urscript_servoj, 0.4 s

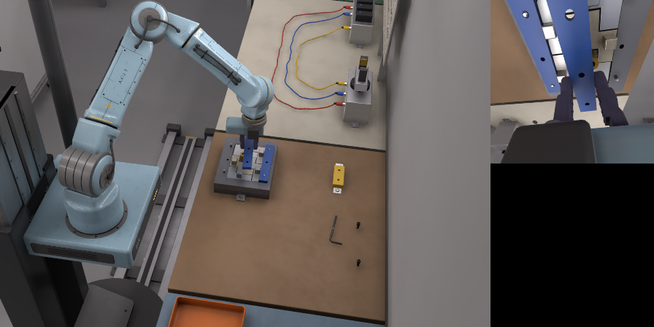R joints -77 49 -65 111 36 68 52, 450 265 950, 1 1 -100, -100 -8 -1, 25. Torso joints 531. Base. Camera 611 -1035 2163, -10 71 -70, 99 16 2
servoj([-1.3501, 0.8581, -1.1391, 1.9397, 0.6311, 1.1825, 0.9162])
rq_move(165)
set_torso([0.531])
set_base([0.000, 0.000, 0.0000])

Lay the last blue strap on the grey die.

servoj([-1.4887, 0.8400, -1.1724, 2.1126, 0.7171, 1.1084, 0.9924])
rq_move(255)
